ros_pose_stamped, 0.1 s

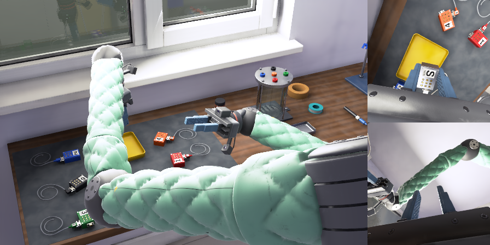R 784 232 199, -23 93 30, -96 -26 9, 36. L 962 411 133, 3 -11 -99, -92 -40 1, 34. Camera -219 558 951, 78 -23 -58, -28 -96 0
right_pose: {position: {x: 0.7835, y: 0.2321, z: 0.1986}, orientation: {x: -0.448, y: 0.388, z: 0.656, w: 0.467}}
right_gripper: {position: 0.0357}
left_pose: {position: {x: 0.9624, y: 0.4105, z: 0.1330}, orientation: {x: 0.835, y: -0.548, z: 0.042, w: 0.036}}
left_gripper: {position: 0.0340}

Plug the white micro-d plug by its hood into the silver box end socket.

right_pose: {position: {x: 0.7836, y: 0.2320, z: 0.1985}, orientation: {x: -0.448, y: 0.388, z: 0.656, w: 0.467}}
left_pose: {position: {x: 0.9732, y: 0.4125, z: 0.1058}, orientation: {x: 0.836, y: -0.549, z: 0.005, w: 0.004}}
left_gripper: {position: 0.0000}
